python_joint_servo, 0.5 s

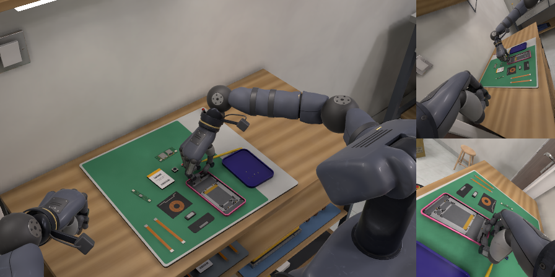R joints 87 22 -93 60 123 -72 -63, 593 -59 813, -10 -5 -99, -10 99 -4, 5, tips 17 32 107, 18 62 108, 6 44 74, -10 40 66, -21 39 59. L joints 83 86 -65 107 123 -61 -33, 478 330 1000, 17 -23 -96, -59 75 -29, 0, tips 21 -44 80, 17 -48 125, 6 -44 74, -10 -40 66, -22 -39 60. Torso joints 558. Base. Camera -167 533 1796, 59 -47 -66, -61 -79 2
right.servo_j([1.513, 0.378, -1.629, 1.046, 2.153, -1.250, -1.093])
right.gripper.move(0.005)
right.move_thumb(0.017, 0.032, 0.107)
right.move_index(0.018, 0.062, 0.108)
right.move_middle(0.006, 0.044, 0.074)
right.move_ring(-0.010, 0.040, 0.066)
right.move_little(-0.021, 0.039, 0.059)
left.servo_j([1.457, 1.499, -1.141, 1.866, 2.143, -1.063, -0.578])
left.gripper.move(0.000)
left.move_thumb(0.021, -0.044, 0.080)
left.move_index(0.017, -0.048, 0.125)
left.move_middle(0.006, -0.044, 0.074)
left.move_ring(-0.010, -0.040, 0.066)
left.move_little(-0.022, -0.039, 0.060)
torso.move(0.558)
base.move(0.000, 0.000, 0.000)

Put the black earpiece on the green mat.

right.servo_j([1.500, 0.376, -1.629, 1.042, 2.146, -1.243, -1.100])
right.move_thumb(0.017, 0.033, 0.107)
right.move_index(0.018, 0.061, 0.108)
right.move_little(-0.022, 0.039, 0.059)
left.move_index(0.017, -0.049, 0.125)
left.move_middle(0.006, -0.043, 0.074)
